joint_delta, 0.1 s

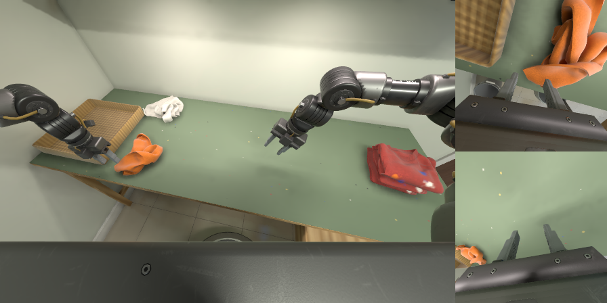R joints 95 41 -101 116 -63 0 14, 489 -183 897, 8 31 -95, -47 -83 -31, 50. L joints 106 65 -125 98 -66 9 -60, 458 489 850, -1 -11 -99, -3 -99 11, 53. Torso joints 696. Base. Head 0 54. Camera 123 0 1382, 58 0 -81, 0 -100 0

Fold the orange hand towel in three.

R500500500499500500499500 L497502499499503497498500 B500500500 E500500
